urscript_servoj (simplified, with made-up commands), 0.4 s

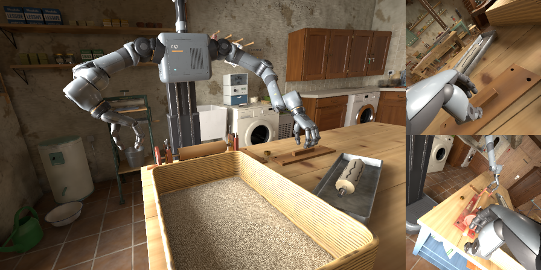R joints 11 68 -20 99 105 -75 -79, 465 -342 963, 1 1 -100, -2 100 1, 33, tips 17 22 123, 26 71 125, 6 71 124, -15 72 121. L joints 13 68 -49 93 33 -27 46, 544 396 861, 0 -1 -100, -100 6 0, 32, tips 17 -23 123, 26 -72 125, 6 -72 124, -15 -71 121. Torso joints 797. Base. Camera 1149 -296 1163, -91 31 -28, 34 94 -6
right: servoj([0.1965, 1.1931, -0.3535, 1.7237, 1.8290, -1.3024, -1.3789])
right: rq_move(169)
right: set_thumb([0.017, 0.022, 0.123])
right: set_index([0.026, 0.071, 0.125])
right: set_middle([0.006, 0.071, 0.124])
right: set_ring([-0.015, 0.072, 0.121])
left: servoj([0.2201, 1.1890, -0.8508, 1.6226, 0.5699, -0.4636, 0.8048])
left: rq_move(169)
left: set_thumb([0.017, -0.023, 0.123])
left: set_index([0.026, -0.072, 0.125])
left: set_middle([0.006, -0.072, 0.124])
left: set_ring([-0.015, -0.071, 0.121])
set_torso([0.797])
set_base([0.000, 0.000, 0.0000])

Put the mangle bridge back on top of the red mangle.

right: rq_move(168)
right: set_thumb([0.017, 0.022, 0.124])
right: set_index([0.025, 0.071, 0.125])
left: servoj([0.2128, 1.1728, -0.8370, 1.6080, 0.5478, -0.4813, 0.8246])
left: rq_move(168)
left: set_thumb([0.017, -0.022, 0.123])
left: set_index([0.025, -0.072, 0.125])
set_base([0.000, 0.000, 0.0003])
